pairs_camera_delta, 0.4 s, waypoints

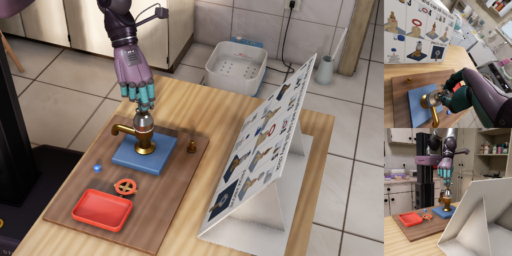R -115 -62 1179, -2 73 68, 41 63 -67, 16, tips 16 30 124, 22 61 124, 7 62 124, -10 40 59, -21 40 53. Camera 946, 2 -73 -68

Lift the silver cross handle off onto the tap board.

position x=+0 y=-1 z=-3 rotation rx=+0.0 ry=+0.0 rz=+0.1 grip=-15 thumb thumb_x=+1 thumb_y=+27 thumb_z=-11 index index_x=-1 index_y=-11 index_z=-4 middle middle_x=-2 middle_y=-11 middle_z=-5 ring ring_x=+0 ring_y=+1 ring_z=-2 little little_x=+0 little_y=+1 little_z=-1
